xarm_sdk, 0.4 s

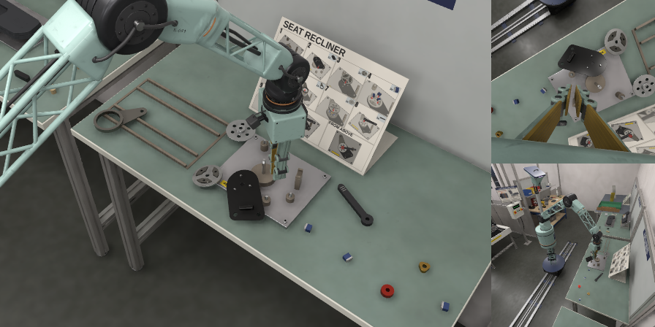R 673 -637 1010, -3 -1 -100, 90 42 -3, 11. Base. Camera -338 -709 2242, 63 10 -77, 16 -99 0
arm.set_servo_cartesian([673.4, -636.9, 1010.2, -178.2, -0.2, 115.1])
arm.set_gripper_position(52)
base.move(0.0, 0.0, 0.0)

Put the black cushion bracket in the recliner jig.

arm.set_servo_cartesian([662.0, -618.8, 1016.6, -162.4, -4.5, 139.4])
arm.set_gripper_position(211)
base.move(0.1, 0.1, 0.0)
